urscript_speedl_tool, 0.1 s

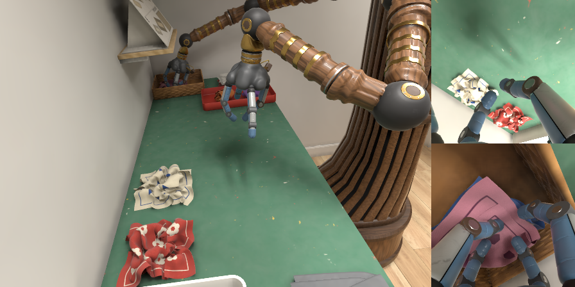R -321 605 1697, -41 91 -3, -91 -41 -7, 27, tips 0 -12 179, 45 0 179, 0 35 179, -45 0 179. L 46 425 838, -18 98 -1, 98 18 8, 15, tips 0 5 177, 140 0 161, 0 -29 179, -140 0 160. Base. Camera 644, -5 52 85, 99 10 0

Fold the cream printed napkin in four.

speedl(in_tool([0.003, -0.043, -0.019, 0.00, 0.00, 0.00]), a=5) # right
rq_move(220) # right
set_thumb([0.000, 0.000, 0.000]) # right
set_index([0.000, 0.000, 0.000]) # right
set_middle([0.000, 0.000, 0.000]) # right
set_ring([0.000, 0.000, 0.000]) # right
speedl(in_tool([0.000, 0.000, 0.000, 0.00, 0.00, 0.00]), a=5) # left
rq_move(235) # left
set_thumb([0.000, 0.000, 0.000]) # left
set_index([0.000, 0.000, 0.000]) # left
set_middle([0.000, 0.000, 0.000]) # left
set_ring([0.000, 0.000, 0.000]) # left
set_base([0.000, 0.000, 0.00])
